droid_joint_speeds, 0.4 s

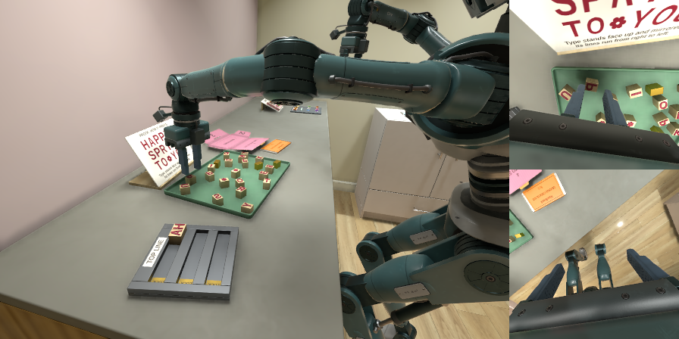R joints 127 37 -99 104 -59 97 -114, 394 -135 277, 0 0 -100, 0 -100 0, 110. L joints 98 47 -113 55 -75 80 11, 569 432 53, 0 0 -100, 9 -100 0, 33. Torso joints 333. Base. Camera 60 784 338, 57 -70 -43, -77 -64 3

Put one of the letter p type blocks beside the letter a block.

[0.00, 0.00, 0.00, 0.00, 0.00, 0.00, 0.00, 0.00, 0.00, 0.04, -0.01, 0.05, -0.03, -0.04, 0.03, 0.70, 0.000, 0.000, 0.000, 0.000]
